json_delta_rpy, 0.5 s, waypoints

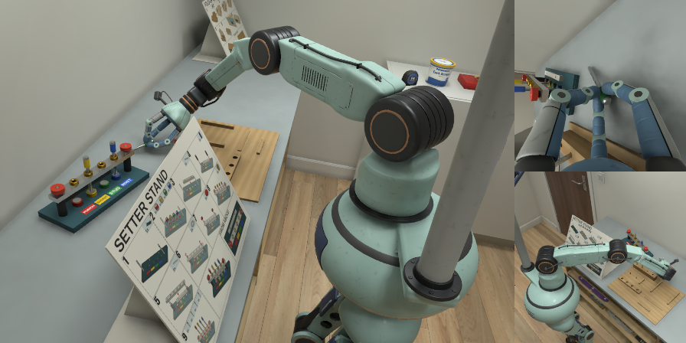R 630 -298 34, 57 56 -60, -42 -42 -80, 7, tips 0 -8 143, 12 4 145, -12 4 145. Base. Camera 172 728 688, 10 -83 -56, -98 -18 10

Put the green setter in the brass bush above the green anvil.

{"arm": {"position": {"x": 24.5, "y": 59.3, "z": 69.2}, "rotation": {"roll": -28.8, "pitch": 5.1, "yaw": 9.9}, "grip": 0.00, "thumb": {"thumb_x": 0.0, "thumb_y": 0.7, "thumb_z": -0.3}, "index": {"index_x": -10.0, "index_y": -2.6, "index_z": -4.8}, "middle": {"middle_x": 9.7, "middle_y": -1.6, "middle_z": -4.2}}}
